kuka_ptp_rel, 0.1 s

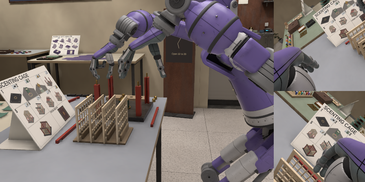R joints 141 -3 -100 73 78 -69 68, 576 162 261, 0 0 -100, 97 23 0, 25, tips 15 27 124, 24 66 125, 7 67 125, -10 40 66. L joints -31 77 100 119 92 -90 15, 368 440 326, 0 0 -100, -100 0 0, 96, tips 15 12 123, 21 -106 124, 4 -106 125, -13 -107 122. Torso joints 361. Base. Camera 246 1229 481, 17 -95 -25, -99 -17 -2

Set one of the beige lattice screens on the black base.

R: PTP_REL {A1 -2.86, A2 -2.22, A3 1.55, A4 -4.05, A5 -3.44, A6 -2.27, A7 1.50}
R: GRIP(24.5)
L: PTP_REL {A1 -0.06, A2 -0.05, A3 -0.07, A4 0.05, A5 -0.03, A6 0.09, A7 -0.01}
